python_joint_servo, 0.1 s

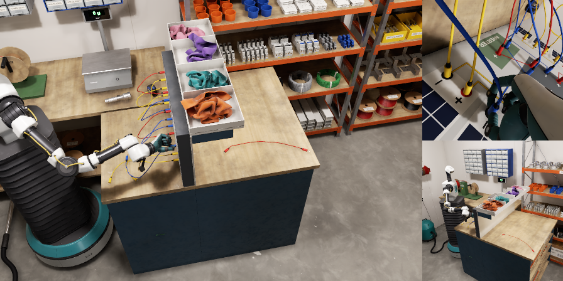R joints 18 54 78 84 -34 -129, 592 -587 181, 85 -48 -21, 43 87 -26, 0, tips 15 35 105, 26 55 107, 7 44 64, -10 41 58, -21 41 52. Torso joints 408. Base. Camera -56 -1807 1691, 39 55 -73, 80 -60 -3
arm.servo_j([0.311, 0.944, 1.354, 1.466, -0.591, -2.248])
arm.gripper.move(0.000)
arm.move_thumb(0.015, 0.035, 0.105)
arm.move_index(0.026, 0.055, 0.107)
arm.move_middle(0.007, 0.044, 0.064)
arm.move_ring(-0.010, 0.041, 0.058)
arm.move_little(-0.021, 0.041, 0.052)
torso.move(0.408)
base.move(0.000, 0.000, 0.000)

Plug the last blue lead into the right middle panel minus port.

arm.servo_j([0.334, 0.931, 1.336, 1.461, -0.602, -2.265])
arm.move_thumb(0.020, 0.046, 0.100)
arm.move_index(0.021, 0.045, 0.101)
arm.move_middle(0.007, 0.045, 0.063)
arm.move_ring(-0.010, 0.042, 0.057)
